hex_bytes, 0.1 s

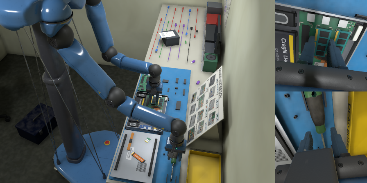R 171 1198 833, 0 100 0, 98 0 -20, 42. L 88 1215 1272, 0 100 0, 98 0 -20, 29. Base. Camera 1259, -1 67 74, 100 1 0

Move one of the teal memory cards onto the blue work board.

8008008008008008008DB85582A7C4800800800C82800800800
